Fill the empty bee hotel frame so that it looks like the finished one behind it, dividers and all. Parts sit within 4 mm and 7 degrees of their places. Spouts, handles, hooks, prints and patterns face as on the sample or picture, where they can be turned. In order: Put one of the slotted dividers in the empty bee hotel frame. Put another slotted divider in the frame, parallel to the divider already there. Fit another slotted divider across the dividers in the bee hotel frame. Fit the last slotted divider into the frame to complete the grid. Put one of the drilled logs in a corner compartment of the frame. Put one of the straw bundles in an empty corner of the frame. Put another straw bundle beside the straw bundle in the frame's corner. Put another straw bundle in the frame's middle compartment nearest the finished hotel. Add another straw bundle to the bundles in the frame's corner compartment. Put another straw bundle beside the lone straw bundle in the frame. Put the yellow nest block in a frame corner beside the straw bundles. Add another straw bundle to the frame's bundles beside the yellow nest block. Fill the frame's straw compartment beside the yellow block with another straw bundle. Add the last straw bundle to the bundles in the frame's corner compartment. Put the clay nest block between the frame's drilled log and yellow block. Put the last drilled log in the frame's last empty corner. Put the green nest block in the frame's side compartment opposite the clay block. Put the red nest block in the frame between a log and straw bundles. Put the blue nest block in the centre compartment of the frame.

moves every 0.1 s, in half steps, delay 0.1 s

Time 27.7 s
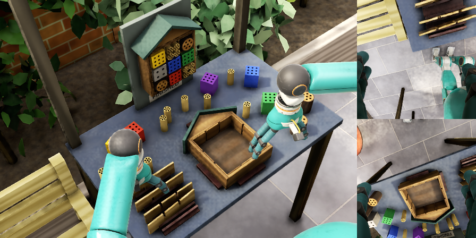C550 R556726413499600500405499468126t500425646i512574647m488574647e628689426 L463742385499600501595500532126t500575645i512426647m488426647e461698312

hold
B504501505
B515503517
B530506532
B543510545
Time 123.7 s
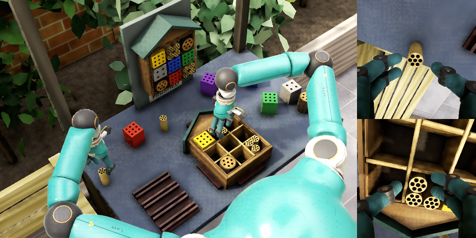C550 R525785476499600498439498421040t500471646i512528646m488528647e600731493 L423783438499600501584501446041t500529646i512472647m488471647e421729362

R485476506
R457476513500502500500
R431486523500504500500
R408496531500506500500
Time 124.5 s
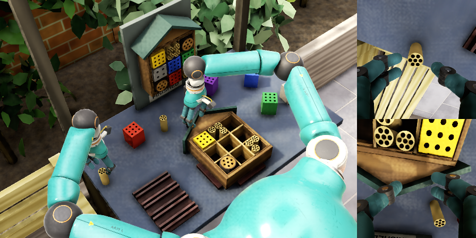C550 R495780486499600497434497425041t500471646i512528646m488528647e567731490 L423783438499600501584501446041t500529646i512472647m488471647e421729363

R395510535502506500500
R414506530504506503500
R438512520
R466506513
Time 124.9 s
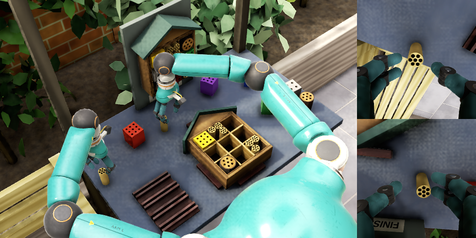C550 R477782492500600498431498428041t500471646i512528646m488528647e551732483 L423783437499600501584501446041t500529646i512472647m488471647e422728362

R487504506
hold
R498500500
hold
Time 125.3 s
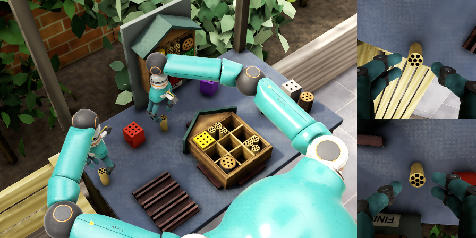C550 R472783493499600499431498428041t500471646i512528646m488528647e546733480 L423783438499600501584501446041t500529646i512472647m488471647e422728362

hold
R502506500500502500500t500505500i500496500m500496500
R502514500t500506500i500495500m500495500
R502522500t500506500m500495500
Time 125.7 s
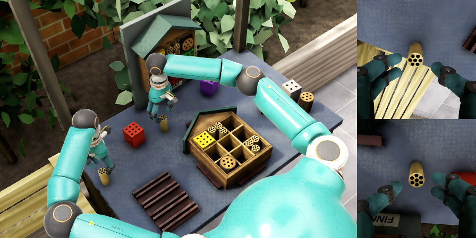C550 R472783493499600499430498428039t500472646i512528646m488528647e546733480 L423783438499600501584501446041t500529646i512472647m488471647e422728362

R500526500t500506500i500495500m500495500
R500522500t500506500i500495500m500495500
R500514500t500506500i500495500m500495500
Rt500506500i500495500m500495500
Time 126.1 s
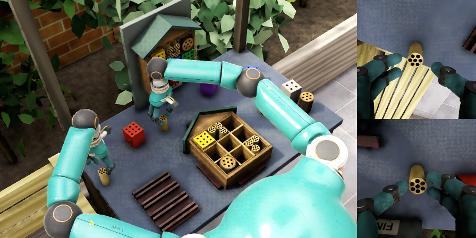C550 R472788493499600499430498429025t500480646i512522646m488521647e546736481 L423783438499600501584501446041t500529646i512472647m488471647e422728362

R500502500t500503500i500495500m500495500
Rt500503499i500499500m500498500
Rt500507497i500497498m500496498
Rt500511495i500494497m500493497
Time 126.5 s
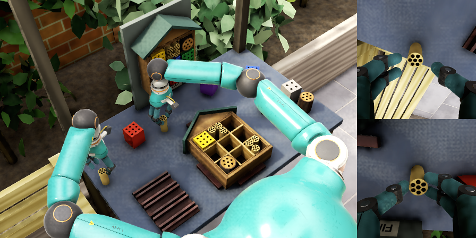C550 R472789493499600499430498428019t500482646i512519647m488519647e546736481 L423783438499600501584501446041t500529646i512472647m488471647e422728362

Rt500512495i500492497m500491497
R502494500
R504484499m500491497
R515458492500506500500t500510496
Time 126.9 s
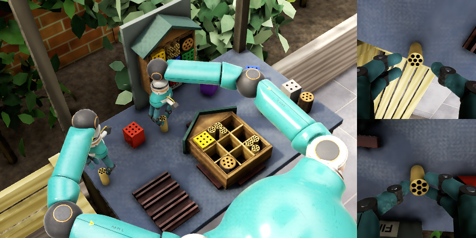C550 R472789493499600499430498428017t500484645i512519646m488519647e546736481 L423783438499600501584501446041t500529646i512472647m488471647e422728362

R533436483500514500500e536460516
R561420472500526500500
R583420461500534500500
R597436455498538500500
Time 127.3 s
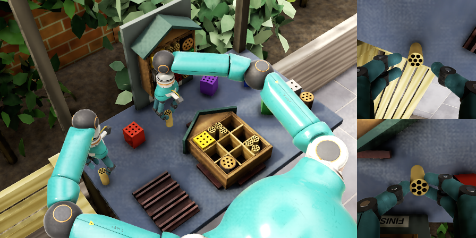C550 R480776490498600499423498437017t500484645i512519646m488519647e555729484 L423783438499600501584501446041t500529646i512472647m488471647e422728362

R601458452498540500500e595474526
R603478450498542500500e594478520
R601492450498542500500e591484513
R593504454498538498500e584492508
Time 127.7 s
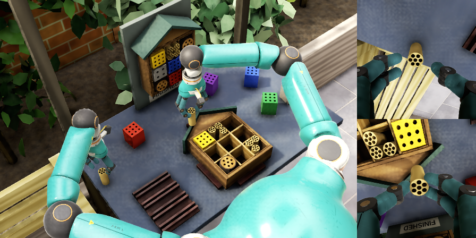C550 R501765479497600500407497462017t500484645i512519646m488518646e576722490 L423782438499600501584502446041t500529646i512472647m488471647e422727362

R579504462498532498500e571490501
R553506474498522498500e547494500
R529506486498512500500e524500500
R511508494
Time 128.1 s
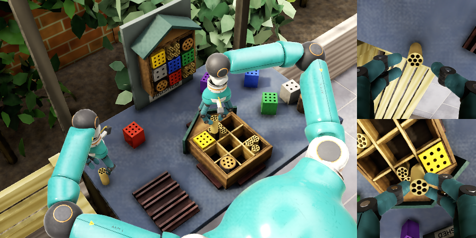C550 R519766471498600500401498485017t500484645i512519646m488518646e591720491 L423783438499600501584501446041t500529646i512472647m488471647e422728362

R502506498
R500504500
hold
hold
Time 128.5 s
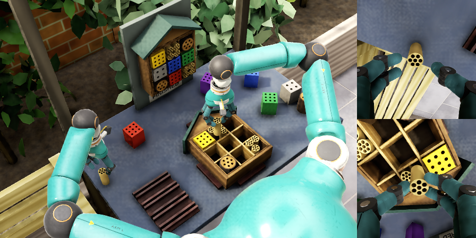C550 R520768470498600499401498487017t500484645i512519646m488518646e593721491 L423783438499600501584501446041t500529646i512472647m488471647e422728362

R500508502
R502514500502498502500
R502518500
R502520500
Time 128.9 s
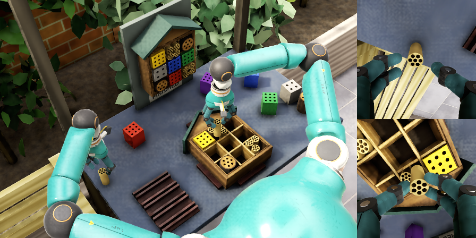C550 R520770470497600500401497486017t500484645i512519646m488518646e594722491 L423783438499600501584501446041t500529646i512472647m488471647e422728362

R500526500
R500530500
R500538500
R500542500
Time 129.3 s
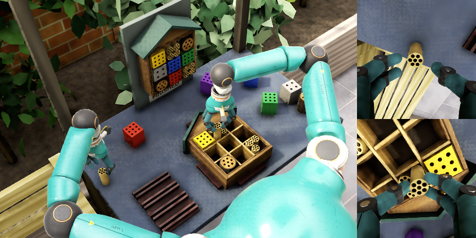C550 R520776471497600500401497486017t500484645i512519646m488518646e594724492 L423783438499600501584501446041t500529646i512472647m488471647e422728362

R500538500
R500528500
R500516500
hold
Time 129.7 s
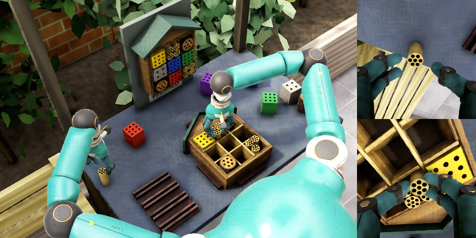C550 R520783471497600500401497486017t500484645i512519646m488519646e594728493 L423783438499600501584501446041t500529646i512472647m488471647e422728362

hold
Rt500505499i500496499m500495499 L500508500t500495500i500506500m500506500
Rt500499500i500499500m500499500 L500516500
R500496502t500498500i500502500m500501500 L500522502t500495500i500506500m500506500
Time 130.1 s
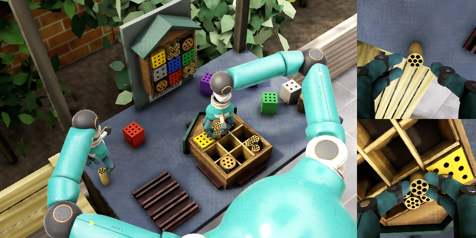C550 R520783471497600500401497486018t500484645i512519646m488519647e594728493 L423784438499600501584501446036t500527646i512474647m488474647e422728362

R502490502t500497500i500503500m500503500 L500526502500500502500t500495500i500506500m500506500
R507486505500498502500t500497500i500504500m500504500 L500522500t500495500i500506500m500506500
R516486511500496500500t500491500i500508500m500508500 L502514500t500495500i500506500m500506500
R540492529500494500500t500483500i500516500m500515500 L502506500t500495500i500506500m500506500
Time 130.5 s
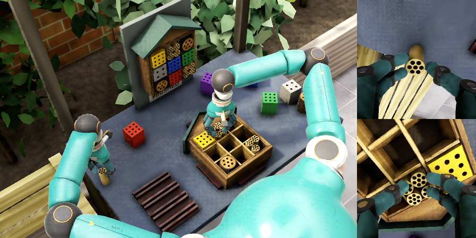C550 R521781472496600500401496485025t500480646i512522646m488522647e595727493 L423789438498600501584502446023t500521646i512481647m488481647e421730363

R563496549500490500500t500477500i500522500m500521500e577492488 Lt500499500i500501500m500506500
R583500564500488498500i500516500e592492481 Lt500497499i500503499m500503499
R594500570500486498500e602494472 Lt500493497i500506497m500505497
R597500573500484498500 Lt500489496i500508497m500506497
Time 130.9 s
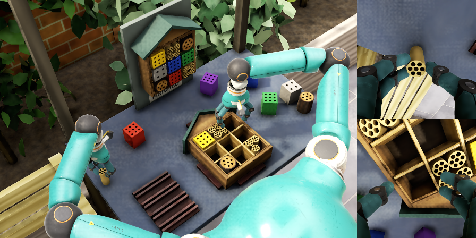C550 R536781483497600500403497478068t500457646i512542647m488542647e610726490 L423789438498600501584502446019t500520646i512484647m488483647e421730363

R597500575500484498500 Lt500492497i500506498m500505498
R597500575500486498500 L506494501
R597500575500486498500 L518482503500498500500
R597500573500484498500 L547454508t500492497
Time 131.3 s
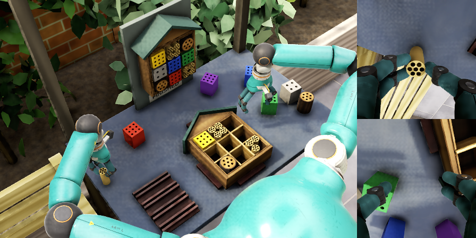C550 R558781500497600499406497467071t500456646i512544646m488544647e630725482 L424788438498600501585502447018t500519645i512484647m488484646e421730363

R597502573500484498500 L575432512500498500500m500506498
R597506573500484498500 L598420518500496500500i500506498
R594508572500484498500 L612422520t500492497
R585506565500486498500 L616444519498496500500t500491497i500507498
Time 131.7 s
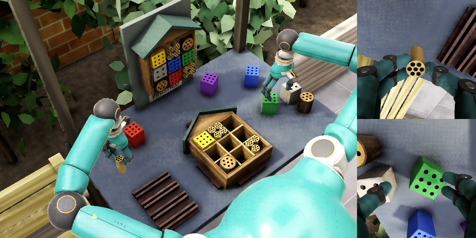C550 R580781517498600499410498456071t500456646i512544646m488544647e641723474 L442773441498600501586502449018t500519645i512484647m488483646e424724367

R572506554500488498500 L616468519e534470554
R547506536502492498500 L616488519500496500500m500507498
R523502518 L616496519500494500500i500508497
R509500508 L616500519t500490496
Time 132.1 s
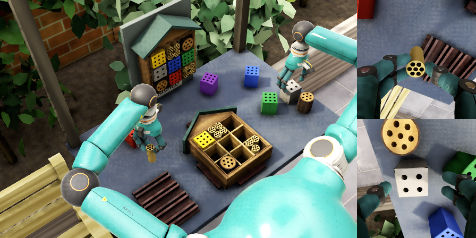C550 R593783527499600499414499449071t500455646i512544646m488544647e644723471 L469767445498600501587503451018t500519645i512484647m488483647e431718379

R502500502 L616500519500496498500m500508497
L618502519500496498500e559484562
L618500519500496498500
L616500519500496500500
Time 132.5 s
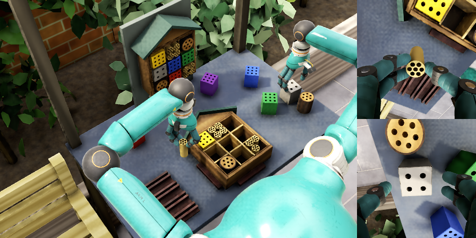C550 R594783528499600500414499449071t500455646i512544646m488544647e644723471 L495767450498600501589502454017t500519645i512484647m488484646e443715394

L616500519500496500500
L616500519500496500500
L618500519502496498500
L618500519502496498500
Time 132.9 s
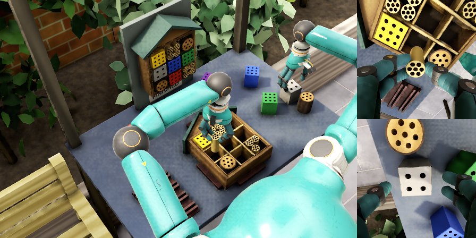C550 R594783528499600500414499449071t500455646i512544646m488544647e644723471 L521767454498600500590502457017t500519645i512484647m488484646e461713407

L616500519500496500500e604490535
L612500518500496500500
L605502517502496498500
L583504514
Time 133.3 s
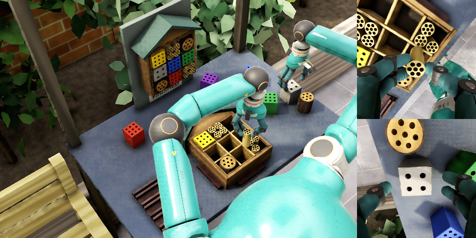C550 R594783528499600500414499449071t500455646i512544646m488544647e644723471 L547767458498600500592502460017t500519645i512484647m488484646e483712416

L553504511502498500500
L527504507
hold
L500502500500500498500
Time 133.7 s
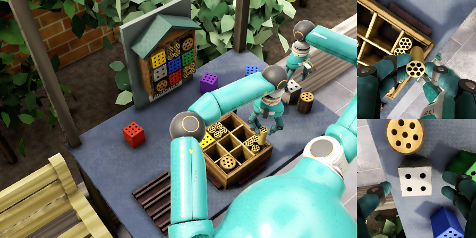C550 R594783528499600500414499449071t500455646i512544646m488544647e644723471 L557768460498600501592503461017t500519645i512484647m488484646e497713418

hold
hold
hold
L502506500
L502512502500502502500
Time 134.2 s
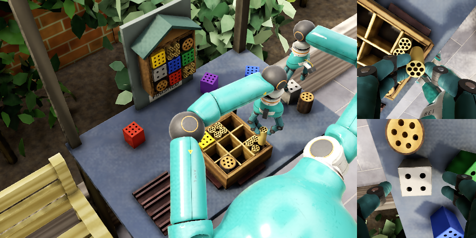C550 R594783528499600500414499449071t500455646i512544646m488544647e644723471 L557769460498600501592502461017t500519645i512484647m488484646e496713418

L502516502
L500520500
L500526500
L500530500
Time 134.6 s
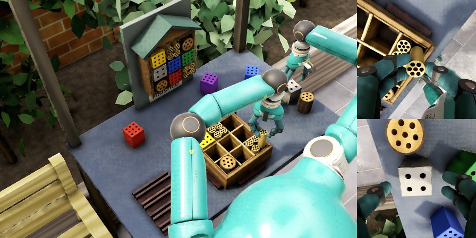C550 R594783528499600500414499449071t500455646i512544646m488544647e644723471 L557772460497600501592503460017t500519645i512484647m488484646e497715418

L500538500
L500542500
L500538498
L500530498
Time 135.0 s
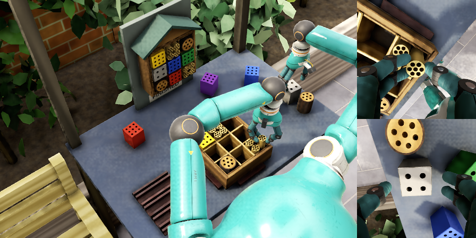C550 R594783528499600500414499449071t500455646i512544646m488544647e644723471 L557782460498600501592503460017t500519645i512484647m488484646e496720420

L500516500
hold
L500502500
hold
R500502500t500504500i500496500m500496500 Lt500492497i500506498m500506498
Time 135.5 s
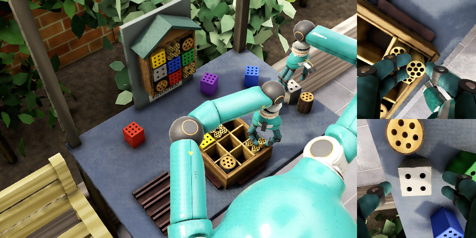C550 R594783528499600500414499449071t500455646i512544646m488544647e644723471 L557784460497600501592503460017t500519645i512485646m488484646e496721420

R499508504t500505500i500495500 Lt500497499i500502499m500502499
R499514506t500505500i500495500m500495500 Lt500501500i500499500m500499500
R499522506t500505500i500495500m500495500 L500498500t500502500i500498500m500498500
R499528506t500505500i500495500m500495500 L498492502t500503500i500497500m500496500
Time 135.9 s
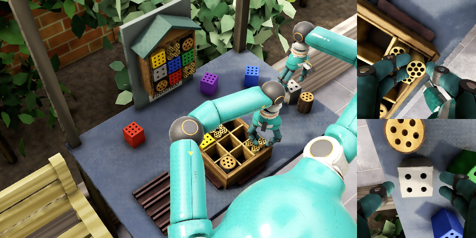C550 R594785528499600500414499449062t500460646i512539647m488540647e644723472 L557784460497600501592503460020t500521645i512484646m488483646e496721420

R500524502t500505500i500495500m500495500 L491482503t500504500i500496500m500495500
R500516500t500505500i500495500m500495500 L481478503500502500500t500512500i500486500m500487500
Rt500505500i500495500m500495500 L456486507500506500500t500519500i500479500m500480500
Rt500501500i500499500m500495500 L427494512500508498500t500519500i500478500m500479500
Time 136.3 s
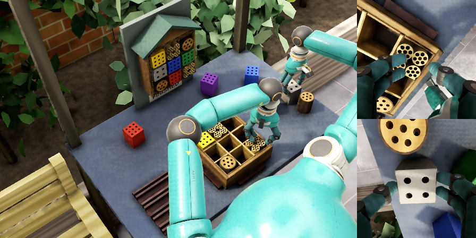C550 R594789529499600500414499449052t500466646i512534647m488535647e643724472 L554780461497600501591503459038t500529645i512475646m488474646e494719420

Rt500507499i500495500m500495499 L402498516500510498500
Rt500515496i500489498m500489497 L389500520502512498500
Rt500521494i500484497m500485496 L385500522502512498500
L383500521500512500500e422500471
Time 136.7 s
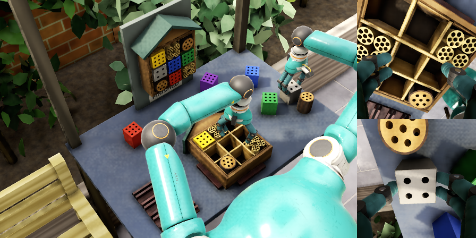C550 R594789529499600500414499449049t500467645i512533647m488533647e643724472 L532780465499600503588502452070t500544645i512457646m488457646e477720417

R498492500t500521494i500484496m500484496 L383500521500512500500e430502470
R498480500 L383500521502512498500
R493450495 L383500519502512498500
R484424485 L383498519502512500500
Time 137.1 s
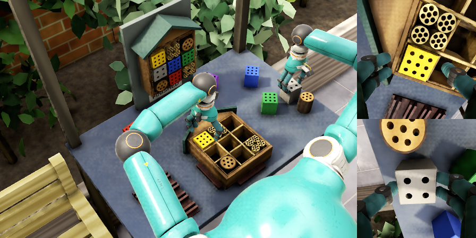C550 R593787529499600500414499449048t500467645i512533646m488533646e643724472 L506780470501600504583501444071t500545645i512456646m488456646e460722410

R463414464500498500500 L385500520500512500500
R442418444 L383502521500512498500
R423444427498496500500 L381504521502512498500
R414472419498496500500 L383506521502512498500
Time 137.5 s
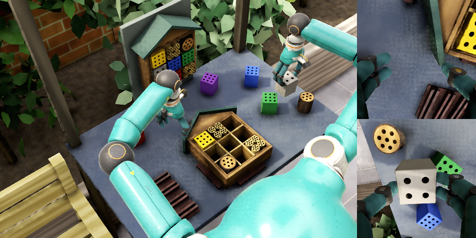C550 R581768517499600500415499448048t500467645i512533646m488533646e641722473 L477780475503600504576501436071t500545645i512456646m488456646e448726403

R412488417500496500500e472494520 L385508522502514498500
R413496415500496500500 L389510522502514500500
R411498414500496502500 L397510520502510500500
R413502415498496502500 L415510514502508500500
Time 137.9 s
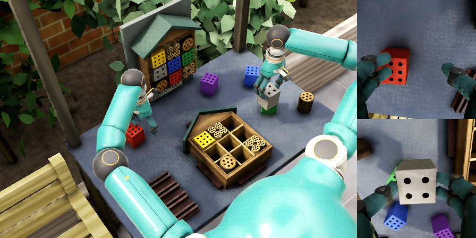C550 R564767500500600500416500445048t500467645i512533646m488533646e636722477 L455782479504600505571501429071t500545645i512456646m488456646e445729402

R413500415498496502500 L446504509502506500500
R411498414 L475502506
R411498414500496502500e409496536 L491500503500502502500
R413498415500496502500e402490528
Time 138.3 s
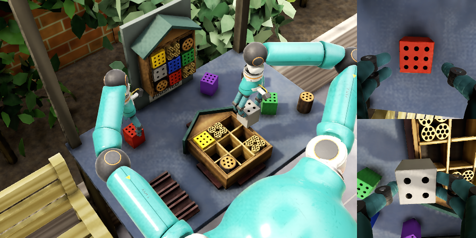C550 R544767481499600499418499443048t500467645i512533646m488533646e621723486 L444783480505600505568501427071t500545645i512456646m488456646e446731403

R413498415500496500500e391488523 L500500500
R414500417498496500500
R421502424498496502500
R433504436
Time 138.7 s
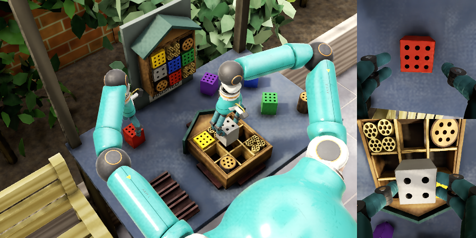C550 R525767462500600499420500440048t500467645i512533646m488533646e597721491 L444783480504600505568501427071t500545645i512456646m488456646e447731403

R456502458500498502500
R479500478
R493500493
hold
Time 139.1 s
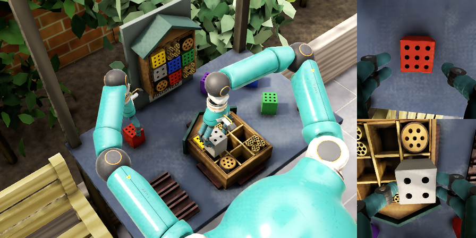C550 R517768453499600499421499439048t500467645i512533646m488533646e583720491 L444783480504600505568501427071t500545645i512456646m488456646e447731403

hold
R502504500
R504510501500502498500
R504514501
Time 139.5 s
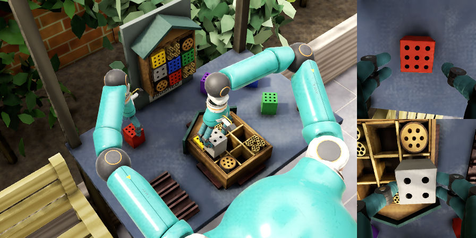C550 R517769453499600499420499439048t500467645i512533646m488533646e583721491 L444783480504600505568501427071t500545645i512456646m488456646e447731403

R502518500
R500522500e504506503
R500526500e502508502
R500530500e501514504
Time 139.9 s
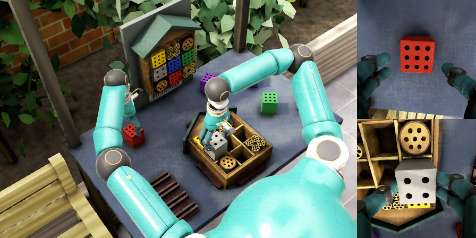C550 R518774454500600499420500440048t500467645i512533646m488533646e583723491 L444783480504600505568501427071t500545645i512456646m488456646e447731403

R500538500e499516504
R500538498
R500536498
R500528500
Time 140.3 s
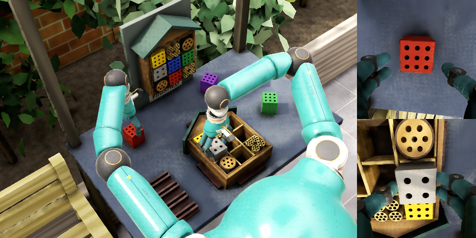C550 R518783454500600499420500440048t500467645i512533646m488533646e582727492 L444783480504600505568501427071t500545645i512456646m488456646e447731403

R500520500
R500510500
hold
hold
